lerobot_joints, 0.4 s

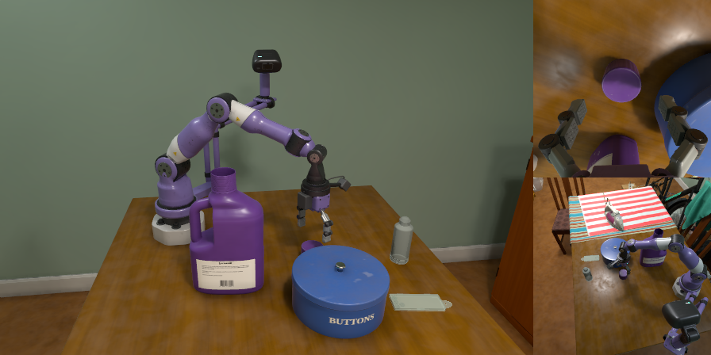R joints -18 37 79 0 63 -55, 375 120 77, 0 0 -100, 95 -30 0, 81. Camera 793 -596 579, -57 72 -39, 79 62 0
{"j1.pos": -17.7, "j2.pos": 37.3, "j3.pos": 79.4, "j4.pos": 0.1, "j5.pos": 63.1, "j6.pos": -55.0, "grip.pos": 99}

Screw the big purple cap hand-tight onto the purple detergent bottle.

{"j1.pos": -17.8, "j2.pos": 42.0, "j3.pos": 81.9, "j4.pos": 0.1, "j5.pos": 56.0, "j6.pos": -55.0, "grip.pos": 99}
